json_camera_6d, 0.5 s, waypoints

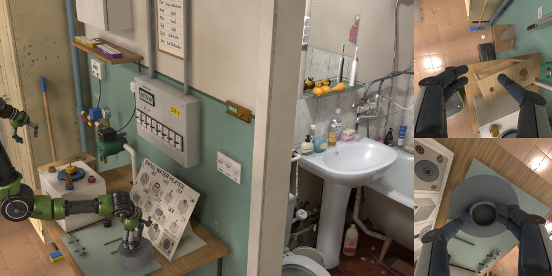R -282 414 1807, 2 91 41, -34 39 -86, 45, tips 0 -31 145, 12 31 146, -12 31 147. L -884 -4 2268, 9 73 68, 91 -34 24, 52, tips 0 35 146, 12 -34 147, -12 -34 146. Base. Camera 1207, 1 -92 -40
{"right": {"position": [-0.282, 0.414, 1.807], "rotation": [0.941, 0.120, -0.317, -0.338, 0.389, -0.857], "gripper": 0.045, "thumb": [0.000, -0.031, 0.145], "index": [0.012, 0.031, 0.146], "middle": [-0.012, 0.031, 0.147]}, "left": {"position": [-0.884, -0.004, 2.268], "rotation": [-0.405, -0.594, 0.695, 0.910, -0.336, 0.242], "gripper": 0.052, "thumb": [0.000, 0.035, 0.146], "index": [0.012, -0.034, 0.147], "middle": [-0.012, -0.034, 0.146]}, "base": [0.000, 0.000, 0.000]}

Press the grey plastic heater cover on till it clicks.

{"right": {"position": [-0.389, 0.248, 1.863], "rotation": [0.976, -0.169, -0.139, -0.012, 0.593, -0.805], "gripper": 0.030, "thumb": [0.000, -0.009, 0.139], "index": [0.012, 0.014, 0.142], "middle": [-0.012, 0.013, 0.142]}, "left": {"position": [-0.885, -0.004, 2.268], "rotation": [-0.405, -0.594, 0.695, 0.910, -0.337, 0.242], "gripper": 0.052, "thumb": [0.000, 0.035, 0.146], "index": [0.012, -0.034, 0.147], "middle": [-0.012, -0.034, 0.146]}, "base": [0.000, 0.000, 0.000]}
